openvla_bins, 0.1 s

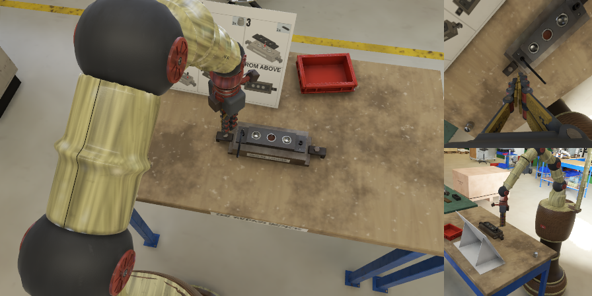R 14 -62 995, 2 48 88, 60 69 -39, 0. Base. Camera 968, -2 -47 -88

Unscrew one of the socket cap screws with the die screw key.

128 130 130 128 128 128 1 128 128 128
